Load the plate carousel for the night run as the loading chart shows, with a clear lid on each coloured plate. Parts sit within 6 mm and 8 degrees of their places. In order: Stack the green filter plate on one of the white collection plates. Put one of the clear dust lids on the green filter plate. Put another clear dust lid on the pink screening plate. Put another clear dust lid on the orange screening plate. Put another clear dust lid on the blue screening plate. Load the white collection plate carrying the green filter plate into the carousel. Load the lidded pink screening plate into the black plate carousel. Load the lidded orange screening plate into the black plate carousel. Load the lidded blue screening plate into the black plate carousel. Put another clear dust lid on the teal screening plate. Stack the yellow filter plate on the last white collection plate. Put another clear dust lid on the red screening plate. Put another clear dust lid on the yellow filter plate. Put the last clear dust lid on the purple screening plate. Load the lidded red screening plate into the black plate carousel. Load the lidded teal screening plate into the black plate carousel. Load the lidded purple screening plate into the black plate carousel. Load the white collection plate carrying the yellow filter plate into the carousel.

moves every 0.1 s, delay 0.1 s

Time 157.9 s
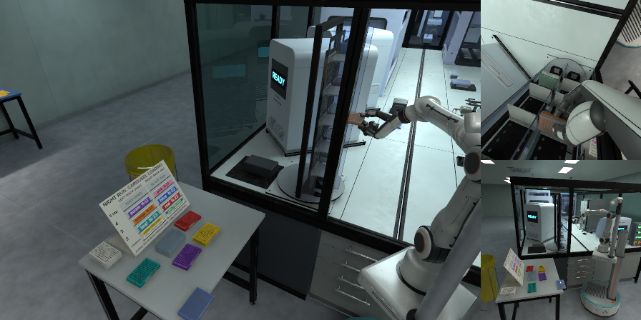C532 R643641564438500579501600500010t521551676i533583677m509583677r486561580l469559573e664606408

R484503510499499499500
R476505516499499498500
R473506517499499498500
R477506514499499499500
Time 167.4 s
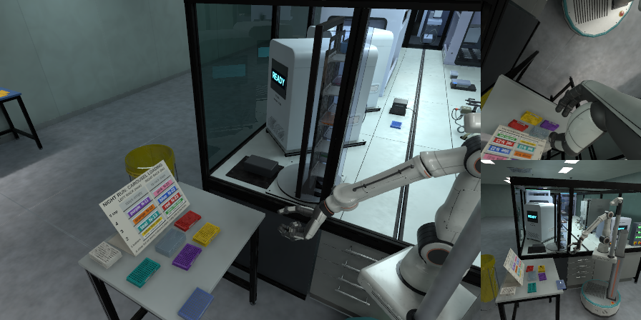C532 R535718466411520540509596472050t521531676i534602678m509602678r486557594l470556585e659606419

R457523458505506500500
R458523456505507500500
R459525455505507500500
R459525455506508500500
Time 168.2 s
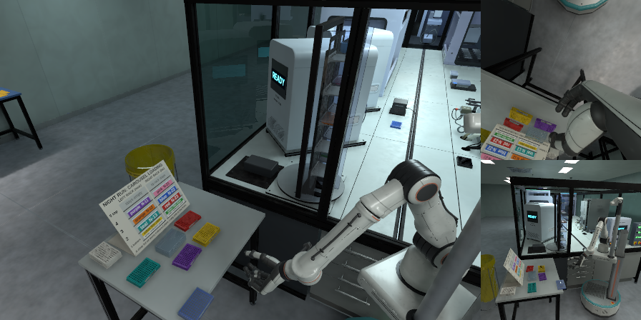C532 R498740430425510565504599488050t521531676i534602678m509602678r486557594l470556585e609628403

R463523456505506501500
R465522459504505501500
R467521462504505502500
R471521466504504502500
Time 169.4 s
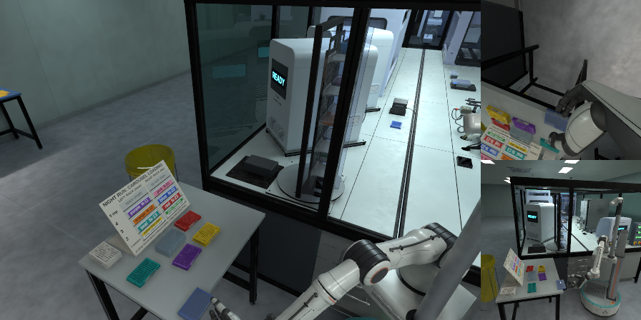C532 R470761401438500578500600500050t521531676i534602678m509602678r486557594l470556585e587673383

hold
hold
R500499502
hold
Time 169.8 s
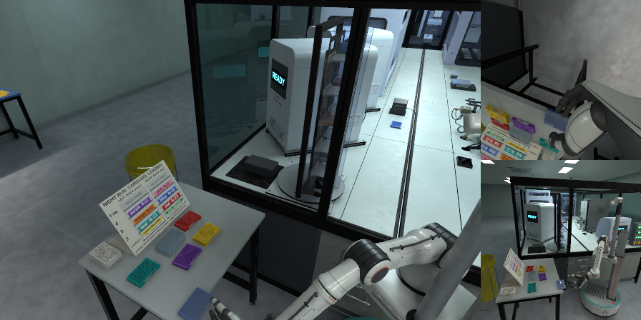C532 R470761402438500578500600500050t521531676i534602678m509602678r486557594l470556585e587673383

hold
hold
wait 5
R500508501t500505500i500496500m500495500
R499517502
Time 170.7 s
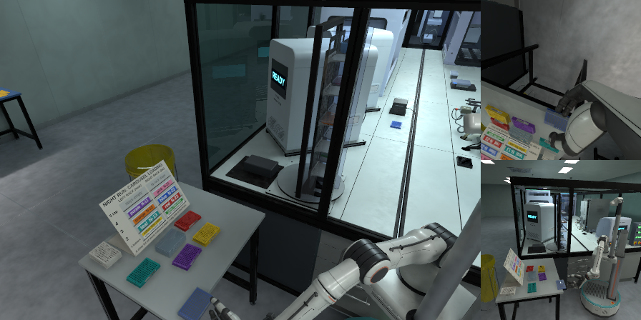C532 R470762401438500578500600500048t521532676i534601678m509601678r486557594l470556585e586674383

R497522503
R494521504500500500500t500503500i500496500m500496500
R490514507t500503500
R486506509i500496500
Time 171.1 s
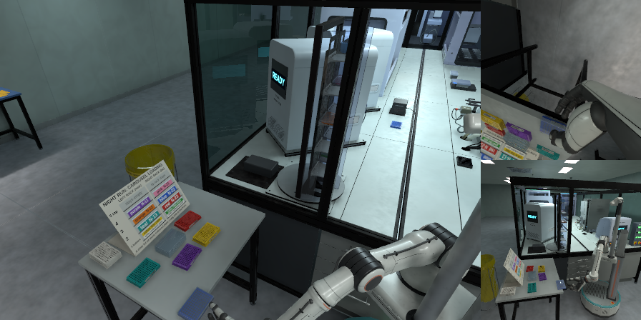C532 R467772403438500579500600500037t521537676i534596678m509595678r486557594l470556585e584684383

R485500509t500505499i500499500m500498499r500500499l500500499
R487500508t500501500m500500501r499500500l500499500
R491499507t500503500i500499500m500498500r500500499l500500499
R495499505t501508498i499496499m500495498r500500496l500500497
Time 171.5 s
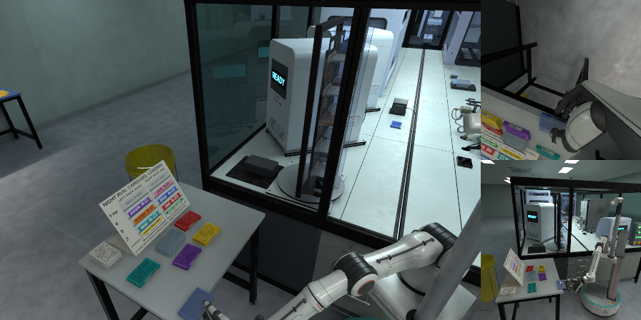C532 R461772407438500579501600500033t521540676i534595678m509594678r486557593l470555585e582691386

Rt500499500i500500501m500499499r500500501l501500500
R500499500i500501501m500502501r500500502
Rt499497502i500500501m500500502
Rt500502501i500494500m500497501
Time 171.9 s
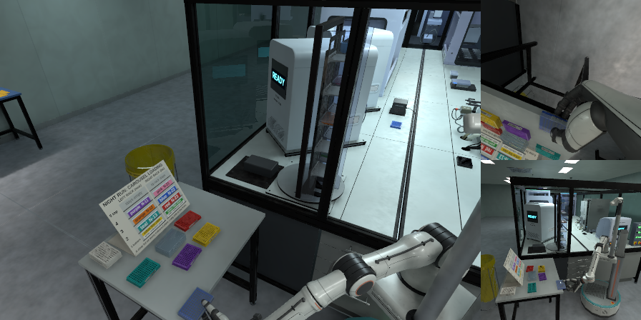C532 R460772407438500578500600500032t521540676i533594678m509593678r486557594l470555585e582692386

Rt500504501m500495500
Rt500505500i500494500m500494500
Rt500505500i500494500m500495500
Rt500506500i500494500m500495500
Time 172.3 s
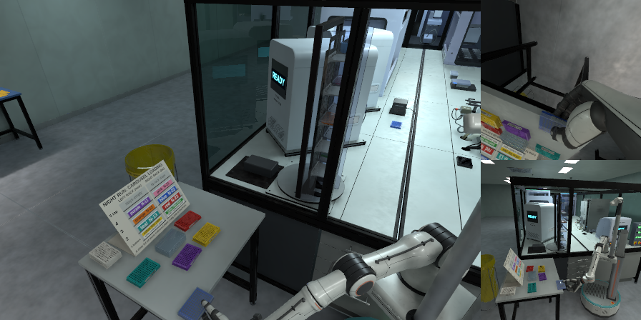C532 R460772407438500578500600500019t522546677i533586679m509586678r486557594l470555585e582692386

Rt500505500i500493500m500494500
Rt500505500i500496500m500494500
Rt500504499i500497499m500498499
Rt501513496i499494498m500496497r500500497l500501498
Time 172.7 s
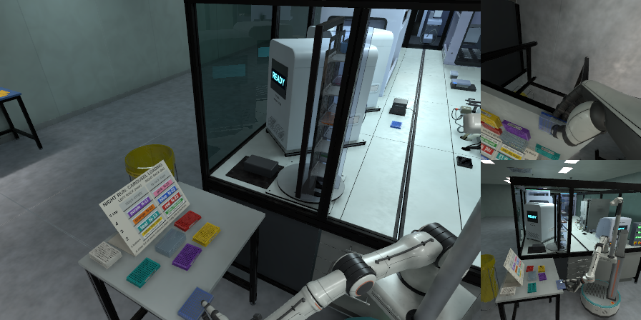C532 R460772407438500578500600500013t522548678i534582679m509582679r486557594l470555585e582692386

Rt502523492i498490496m499492495r500500496l500500496
Rt503528489i497486494m499488493r500500496l501500496
Rr500500496l501501496
Rt503527490i497484494m499486494r500500496l501501496
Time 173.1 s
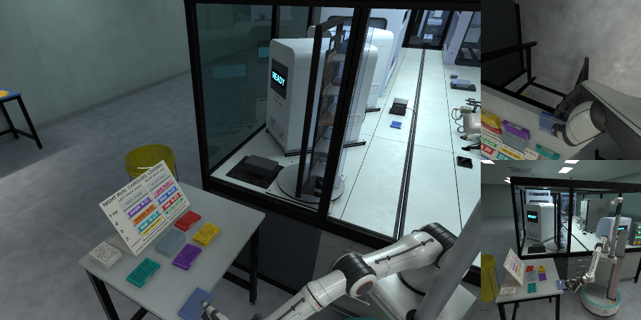C532 R460772407438500578500600500010t522551676i534582678m509582677r486557589l470556580e582692386

Rr500501496
Rr500501496l500501497
Rr500501496l500501497
R502497501
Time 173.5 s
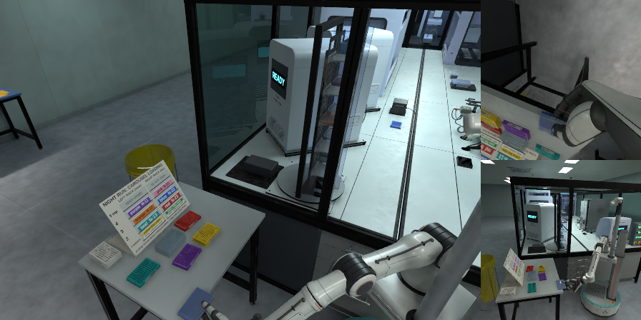C532 R460772407438500578500600500010t522550676i534582678m508582678r486558584l470558576e582692386

R504487500500501500500r499501497l500501497
R509476500500502500500
R525466506500506500500r499502498l500501498
R541462515499511500500
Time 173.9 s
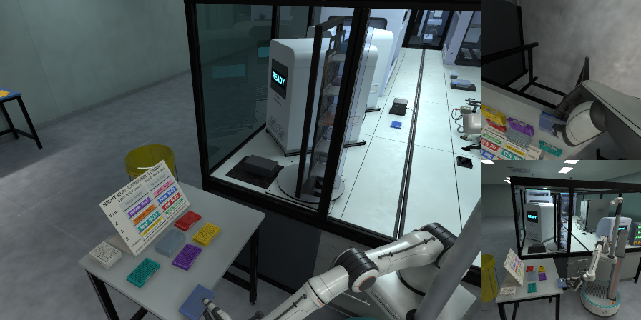C532 R465763408441500581501600500010t522550676i534582678m508582678r486559581l469559573e584680386

R553462523499515500500
R559467528500517500500r500502499
R562472530501518500500
R564474530501519500500
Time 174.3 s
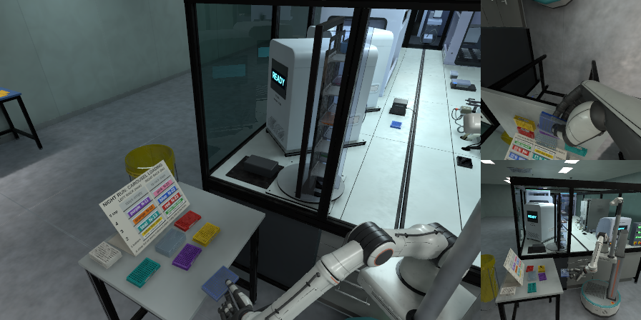C532 R490749420459501591501600499010t522550676i534582678m508582678r486561580l469559572e591655389

R565477529501518500500
R565480529501518500500
R565482530501517500500
R566483531501517500500
